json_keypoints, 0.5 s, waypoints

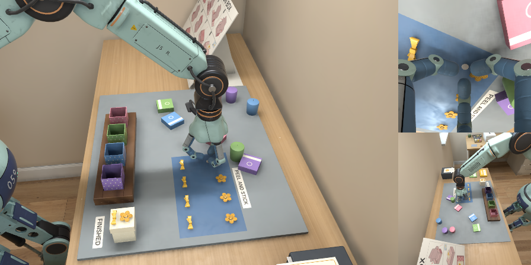R 590 -69 24, 0 0 -100, 99 -16 0, 18, tips 0 -17 132, 15 8 132, -15 8 133. Base. Camera 438 -690 673, 15 74 -66, 98 -20 1
{"arm": {"points": [589.8, -69.1, 143.6, 571.7, -66.3, 23.5, 608.8, -72.3, 23.7], "thumb": [0.0, -16.6, 132.2], "index": [14.9, 8.1, 132.3], "middle": [-14.9, 8.1, 132.7]}, "base": [0.0, 0.0, 0.000]}

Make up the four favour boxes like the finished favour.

{"arm": {"points": [588.7, -69.1, 127.6, 570.9, -65.8, 7.5, 607.7, -72.7, 7.7], "thumb": [0.0, -16.5, 132.2], "index": [14.8, 8.0, 132.4], "middle": [-14.8, 8.0, 132.8]}, "base": [0.0, 0.2, 0.000]}
